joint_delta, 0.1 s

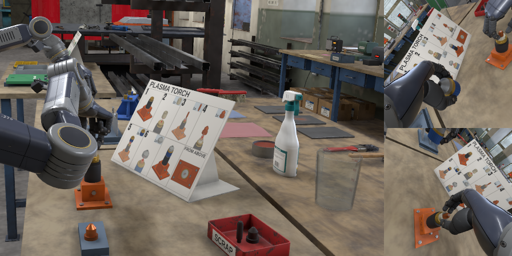R joints 11 71 -68 82 47 -73 29, 565 59 152, 6 2 -100, 83 56 6, 20, tips 16 30 125, 24 63 125, 6 66 125, -10 42 58, -21 40 52. L joints 47 88 -70 59 96 -74 -31, 632 292 219, 1 0 -100, -76 65 -1, 35, tips 15 -20 124, 24 -70 125, 6 -69 126, -11 -43 56, -22 -42 51. Torso joints 615. Base. Camera 26 -1096 527, 58 78 -25, 81 -59 4

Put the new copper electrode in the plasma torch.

R500500500500500500500504t500497499i500503500m500500500r500499505l500499505 L500501500500500500500485t504459485i497523491m499518493r500500500l501500500 B500500500
